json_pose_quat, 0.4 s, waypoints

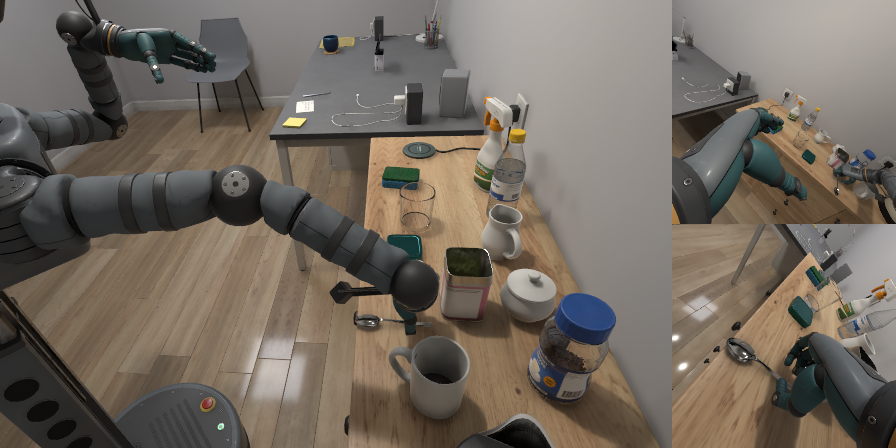R 498 -454 17, 9 -8 -99, 69 72 0, 11, tips 17 29 106, 17 66 108, 6 43 74, -10 40 66, -21 39 60. L 401 63 382, 16 -86 -49, -99 -15 -6, 96, tips 15 12 123, 21 -106 124, 4 -106 125, -13 -107 122, -28 -104 102. Camera 137 -755 590, 47 64 -61, 77 -63 -7
{"right": {"position": [0.498, -0.454, 0.017], "rotation": [0.058, 0.372, 0.926, -0.022], "gripper": 0.011, "thumb": [0.017, 0.029, 0.106], "index": [0.017, 0.066, 0.108], "middle": [0.006, 0.043, 0.074], "ring": [-0.010, 0.040, 0.066], "little": [-0.021, 0.039, 0.060]}, "left": {"position": [0.401, 0.063, 0.382], "rotation": [0.308, 0.644, -0.573, 0.402], "gripper": 0.096, "thumb": [0.015, 0.012, 0.123], "index": [0.021, -0.106, 0.124], "middle": [0.004, -0.106, 0.125], "ring": [-0.013, -0.107, 0.122], "little": [-0.028, -0.104, 0.102]}}

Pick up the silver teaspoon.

{"right": {"position": [0.498, -0.456, -0.008], "rotation": [0.058, 0.373, 0.926, -0.022], "thumb": [0.017, 0.028, 0.106], "middle": [0.007, 0.043, 0.074]}, "left": {"rotation": [0.308, 0.644, -0.573, 0.403]}}
